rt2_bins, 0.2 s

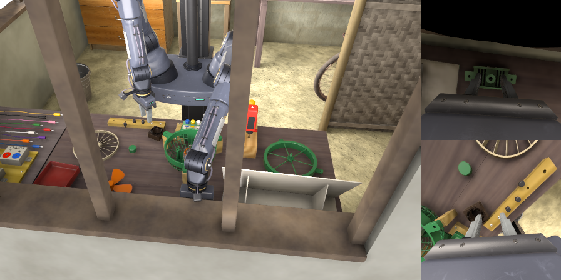R 283 -160 92, 0 0 -100, -70 -71 0, 41. L 721 116 23, 26 1 -97, 4 -100 0, 44. Base. Camera 1463 226 1085, -73 -7 -68, -10 99 1

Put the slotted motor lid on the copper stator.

0 128 128 128 128 128 128 160 128 128 125 128 128 128 153 128 128 128
